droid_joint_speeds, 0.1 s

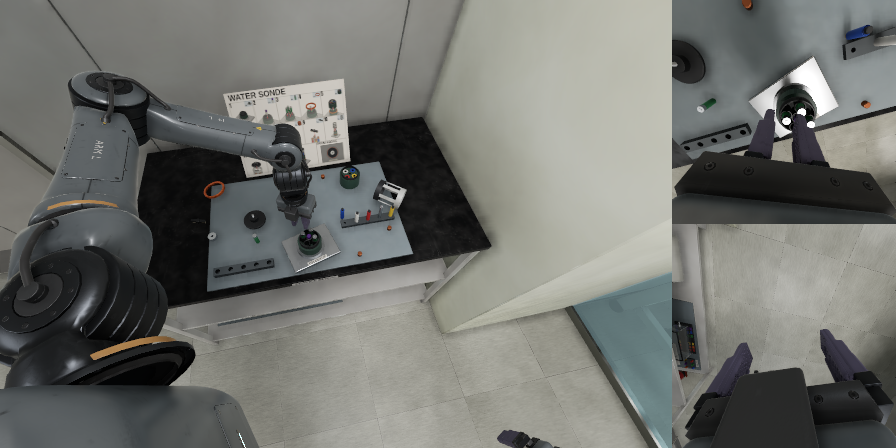R joints 4 1 7 96 1 -100 -8, 456 -301 837, 0 0 -100, 0 -100 0, 94. L joints 90 80 -117 108 -64 -8 -26, 358 460 921, 0 -1 -100, 61 -79 1, 26. Torso joints 505. Base. Head 55 59. Camera 199 55 1622, 29 42 -86, 82 -58 0

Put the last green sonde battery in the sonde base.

[-0.01, 0.00, 0.00, 0.00, 0.00, 0.00, 0.00, 0.00, -0.08, 0.65, 0.02, 0.21, 0.02, -0.11, -0.46, 0.66, 0.000, 0.000, 0.000, 0.00, 0.00, 0.00]
